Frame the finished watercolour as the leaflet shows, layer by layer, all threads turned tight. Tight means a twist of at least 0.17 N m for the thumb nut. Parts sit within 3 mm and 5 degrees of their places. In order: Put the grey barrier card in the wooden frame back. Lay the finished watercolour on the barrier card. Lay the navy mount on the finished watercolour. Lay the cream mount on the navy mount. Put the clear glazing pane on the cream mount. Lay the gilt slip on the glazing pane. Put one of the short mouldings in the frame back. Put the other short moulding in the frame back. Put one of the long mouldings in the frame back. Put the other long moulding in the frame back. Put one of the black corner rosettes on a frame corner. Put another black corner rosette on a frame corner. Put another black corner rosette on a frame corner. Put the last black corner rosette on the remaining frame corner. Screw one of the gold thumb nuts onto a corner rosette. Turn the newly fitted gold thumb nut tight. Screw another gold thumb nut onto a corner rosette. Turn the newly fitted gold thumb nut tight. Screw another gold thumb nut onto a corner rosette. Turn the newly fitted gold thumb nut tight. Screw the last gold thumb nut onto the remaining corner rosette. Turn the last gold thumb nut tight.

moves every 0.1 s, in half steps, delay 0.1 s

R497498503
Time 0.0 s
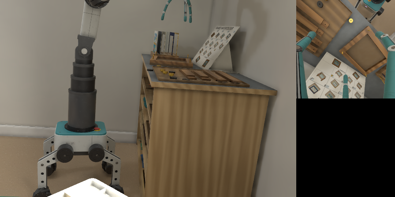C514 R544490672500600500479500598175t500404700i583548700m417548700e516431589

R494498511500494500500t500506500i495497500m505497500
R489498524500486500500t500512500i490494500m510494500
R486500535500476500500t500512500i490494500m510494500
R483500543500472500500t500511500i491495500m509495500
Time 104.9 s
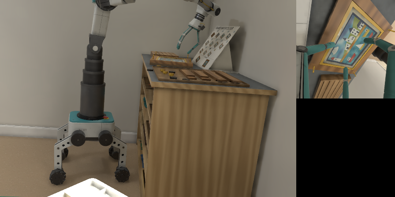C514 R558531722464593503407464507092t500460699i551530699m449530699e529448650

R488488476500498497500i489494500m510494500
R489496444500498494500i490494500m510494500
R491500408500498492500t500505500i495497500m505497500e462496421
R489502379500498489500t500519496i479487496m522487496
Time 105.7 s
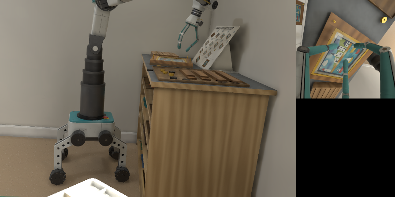C514 R555530697473596503404472504060t500463699i532518699m468518699e517448628

R489504365498496489500e421518415
R489504365498496489500
R489506365498496489500
R488504364499496487500
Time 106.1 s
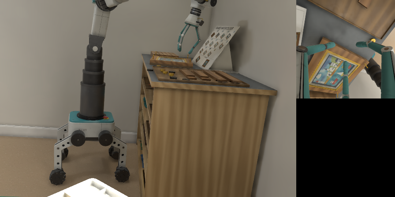C514 R554532674480598502402480502067t500460699i535520699m465520699e503451613

R488504364499494487500
R488504364498496489500
R489506365496496487500e414544449
R489504365496496487500e415542456
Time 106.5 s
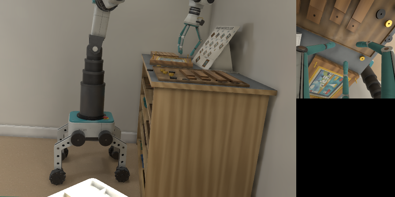C514 R553533651487599502401487500067t500460699i535520699m465520699e487459601

R489504365498496486500
R488506364498496489500
R491512369498496489500
R491520391498496489500
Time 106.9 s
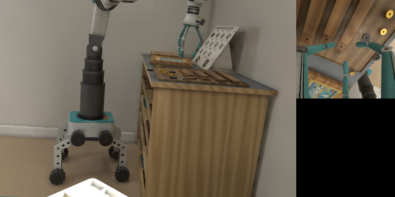C514 R552534627494600501400494498067t500460699i535520699m465520699e473466594

R492532418
R493544446497498494500
R497552467
R496546484
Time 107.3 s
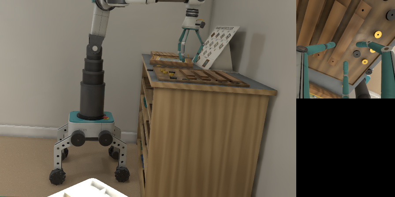C514 R551539611499600501400499496067t500460699i535520699m465520699e464472591

R497532494e496510501
R497516500
hold
hold
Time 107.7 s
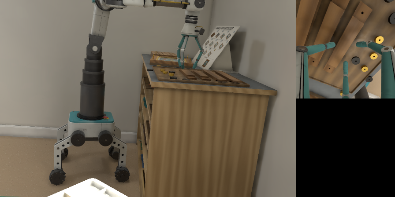C514 R551546609500600500400500496067t500460699i535520699m465520699e463473591

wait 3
R497496503
hold
hold
R499508501
R500518503
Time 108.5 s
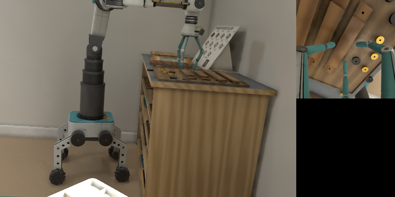C514 R551547609500600500400500496067t500460699i535520699m465520699e463473591

R499530501
R499532501
R499526501
R497518503
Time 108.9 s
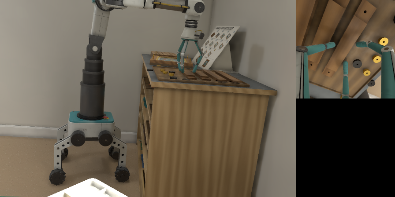C514 R552552609500600500400500496067t500460699i535520699m465520699e464473591

hold
hold
hold
Rt500511500i490495500m510494500
hold
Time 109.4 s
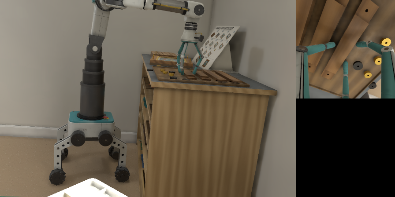C514 R552554609500600500400500496067t500460699i535520699m465520699e464473591

hold
Rt500507500i495496500m505496500
Rt500511500i495494500m505494500
Rt500514499i494492500m507492499
R497498500t500517497i493490499m507491498
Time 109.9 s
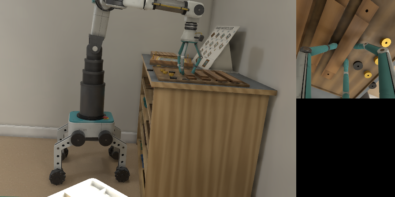C514 R552553609500600500400500496049t500468701i526517700m474517700e464473591

Rt500519495i493489498m508489497
Rt500520494i493487496m508487496
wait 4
R497482503
R497464503
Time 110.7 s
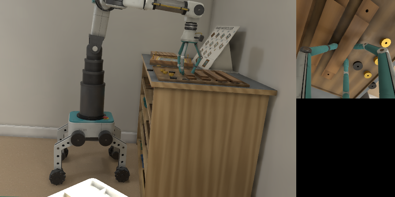C514 R552554609500600500400500496047t500469700i525516700m475516700e464473591

R497436503
R498418504501498499500
R498416510500496500500
R496428520500494500500
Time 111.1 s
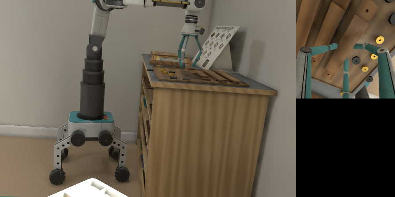C514 R552544609500600500400500495047t500469700i525516700m475516700e463473591

R496448537500490500500
R497464555500486500500
R496480586500478500500
R495488614500470500500
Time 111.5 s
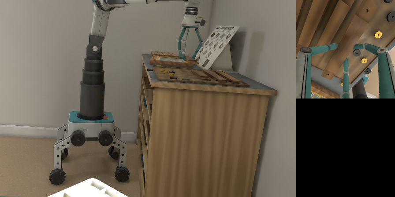C514 R551536615500600500401500489047t500469700i525516700m475516700e465472591

R492494636500464500500
R491496643500460500500
R492498644500460500500
R492498644500460500500e567464525
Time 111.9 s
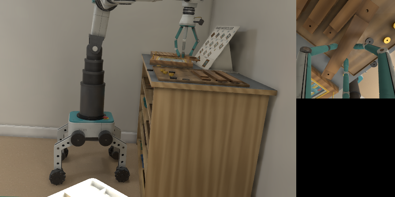C514 R551535637500600500405500469047t500469700i525516700m475516700e471468593

R492498644501460501500e571458532
R492496644503460500500
R491496643503462500500
R492496641501462499500
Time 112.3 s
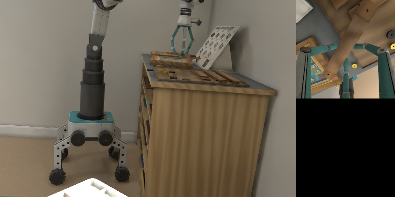C514 R550535661500600500415500448047t500469700i525516700m475516700e484461599

R492496641500462500500
R491498643500460500500
R492496644501460501500
R492498644503460500500
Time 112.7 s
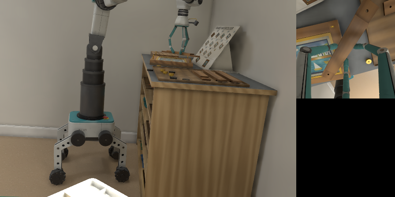C514 R549535685500600499429499430047t500469700i525516700m475516700e499455609

R493496643501462499500
R491498643501462499500
R491496643501460499500
R491496643503460500500
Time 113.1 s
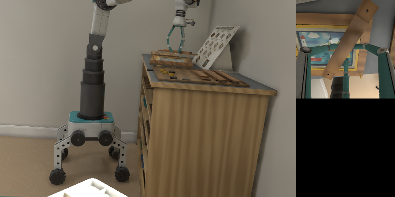C514 R548535708500600499447500416047t500469700i525516700m475516700e515452625

R493496643501460499500e561450621
R492498641500462500500e551448625
R493496643500462500500
R492496638500462500500
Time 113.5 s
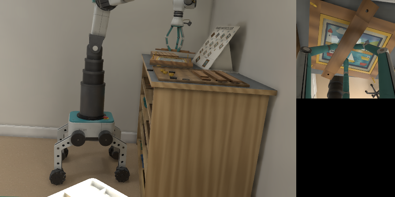C514 R548535732500600499468499405047t500469700i525516700m475516700e526446645

R493498627501464499500
R492500609501470499500
R494502576503480500500
R496506545503488500500
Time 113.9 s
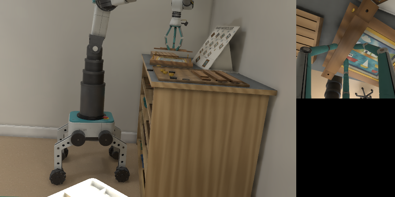C514 R547535753500600499487499401047t500469700i525516700m475516700e533445666

R499508520
R497510508
R498510504
R497508503
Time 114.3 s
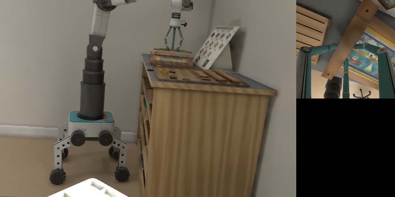C514 R547537757500600500490500400047t500469700i525516700m475516700e534447671

hold
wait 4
R497498500
R494498497
R493502498
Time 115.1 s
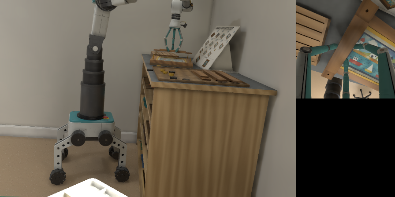C514 R547538757500600500490500400047t500469700i525516700m475516700e534447671

R493506498
R496508501
R497508500
R499506501
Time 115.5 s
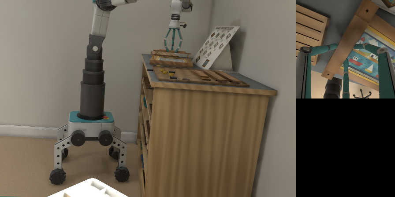C514 R546539757500600500490500400047t500469700i525516700m475516700e534448670

R499506501500498500500
R497506503
R497508503
R497510503
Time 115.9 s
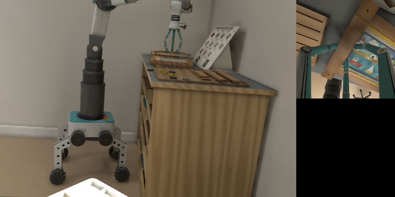C514 R546541757500600500491500400047t500469700i525516700m475516700e535449670

R497512503e501504504
R497512503
R497512503
R497512503
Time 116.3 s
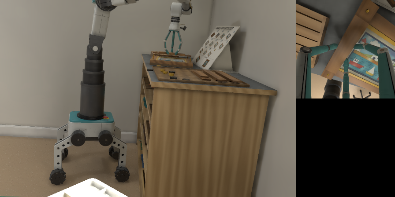C514 R546543757500600500491500400047t500469700i525516700m475516700e535449671

R499514501
R499514501
R499512501
R499512501
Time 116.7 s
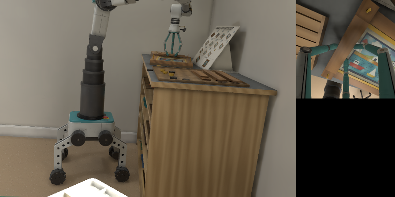C514 R546546757500600500491500400047t500469700i525516700m475516700e535450672

R499512501
R499512501
R499514501
R499496501t500503500i500497500m500497500
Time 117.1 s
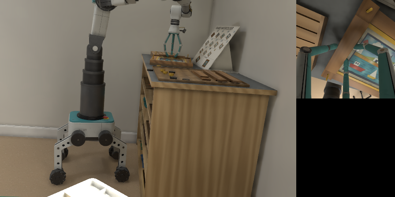C514 R546547757500600501491501400047t500469700i525517699m475516699e535451672

Rt500504499i501495500m499495500
Rt500506499i502493500m498493500
Rt500509499i502490500m498491500
Rt500512498i503488499m498489499
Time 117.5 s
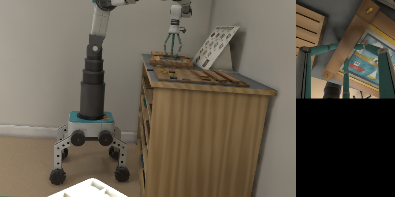C514 R546547757500600500491500400048t500468700i525517700m475516700e535451672

R497498503t500515498i502487499m498488499
Rt500509498i500494499m500494499
Rt500501500i499500500m501500500
R496490504t500499500i501501500m499501500
R497470503t500498500i502501500m498501500
R497450503t500498500i503500500m497500500
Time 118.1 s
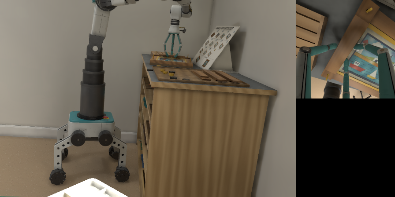C514 R546547757500600500491500400050t500467700i525517700m475517700e535451672

R499436499500502500500t500497500i503501500m497501500
R497442494t500493500i508503500m492503500
R499456490499504501500t500494499
R502474473500508500500
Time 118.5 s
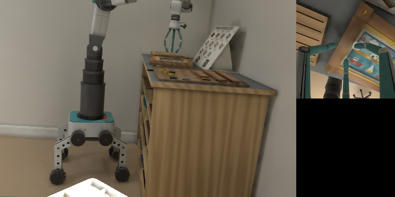C514 R546538757500600501490501400058t500463700i529519700m471519700e534447670

R506486445500516500500
R512494413500524500500e480496417
R515496385499532499500
R517498372497536500500t500501500
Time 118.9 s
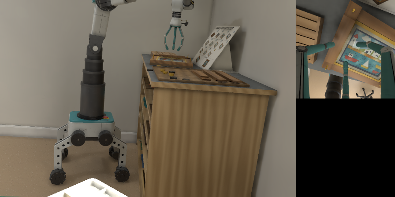C514 R547535749500600501483501401068t500459699i535521700m466520700e532446662

R518498363499538501500
R519496362499540501500
R518498361500540500500
R518498361499540499500
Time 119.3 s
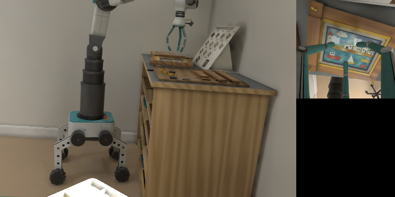C514 R551535727500600501462500407067t500460699i535521700m466520700e525447642

R518498361497538500500e432514397
R519496362497538500500e430510407
R518496363499540501500
R518498363499540501500
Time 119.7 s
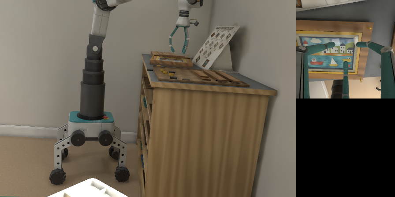C514 R554535703500600501442500418067t500460699i535521700m466520700e514449624

R518498361500540500500
R521498361499538499500
R519496362499538499500
R519496362497538500500e431524449
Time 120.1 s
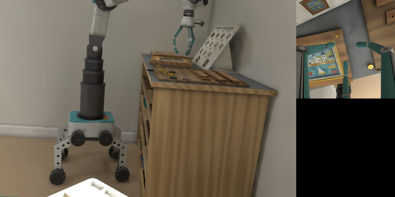C514 R558535679500600501425501434067t500460699i535521700m466520700e501454610

R519498362497540500500
R518498361497540500500
R516498362497540500500
R519496362499540499500
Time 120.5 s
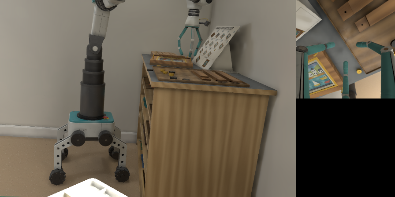C514 R561535655500600501412500453067t500460699i535521700m466520700e489458602

R519496362499538499500
R519498362499538499500
R518500363497538500500
R516506376499536501500
